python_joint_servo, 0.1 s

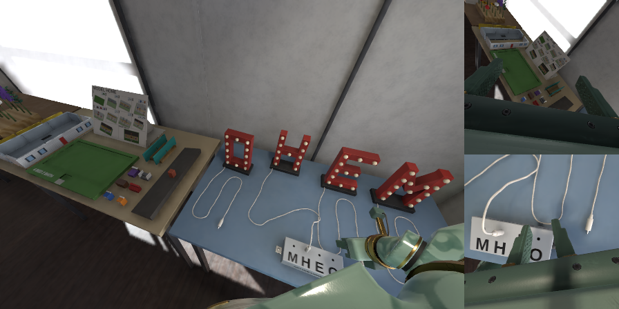R joints 1 99 -73 138 4 -55 129, 179 -415 122, 39 -11 -92, -26 -96 1, 30. L joints -1 70 61 138 -143 103 15, 362 445 616, 95 10 -29, 18 -96 23, 110. Torso joints 465. Base. Head -17 44. Camera 108 -24 686, 68 -21 -70, -29 -96 0
right.servo_j([0.012, 1.725, -1.277, 2.416, 0.076, -0.964, 2.253])
right.gripper.move(0.030)
left.servo_j([-0.024, 1.222, 1.058, 2.415, -2.497, 1.797, 0.261])
left.gripper.move(0.110)
torso.move(0.465)
base.move(0.000, 0.000, 0.000)
head.move(-0.298, 0.774)

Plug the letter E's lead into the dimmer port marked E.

right.servo_j([-0.011, 1.807, -1.171, 2.348, 0.347, -0.748, 2.024])
head.move(-0.296, 0.774)
